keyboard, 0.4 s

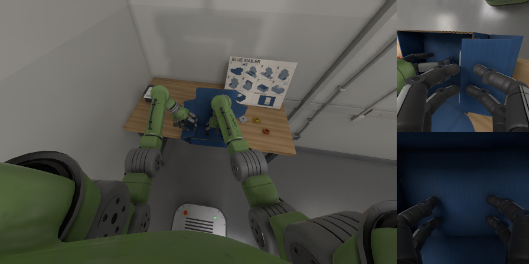R 107 690 462, -1 100 1, -99 -1 11, 71, tips 18 -43 147, 18 44 147, -18 45 147, -18 -44 146. L -33 611 456, 54 84 -6, -84 54 9, 20, tips 18 23 145, 18 -13 144, -18 -13 144, -18 13 144. Base. Head 8 56. Camera 1578, 0 83 56, 100 0 0

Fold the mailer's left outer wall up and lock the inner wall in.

R> x4 thumb 1 0 0 L> z10 thumb 0 10 5 index 0 -25 10 middle 0 -25 10 ring 0 25 10
